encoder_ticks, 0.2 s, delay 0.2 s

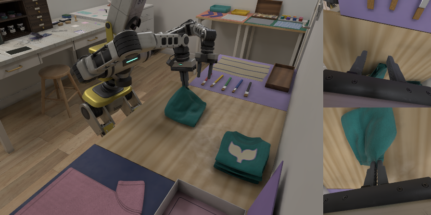R joints 125 -4 -101 91 -66 77 -9, 363 103 126, 20 1 -98, -97 -16 -20, 4. L joints 138 79 -123 122 -69 81 138, 362 280 102, 14 -28 -95, 99 14 10, 48. Torso joints 239. Base. Camera 909 -738 660, -53 64 -56, 77 64 1
3468,2003,898,3084,1293,2929,1943,4,3614,2950,645,3437,1265,2965,3623,48,239,0,0,2048

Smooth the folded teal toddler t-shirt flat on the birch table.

3473,2005,898,3099,1290,2925,1956,5,3614,2950,645,3437,1265,2965,3623,48,239,0,0,2048
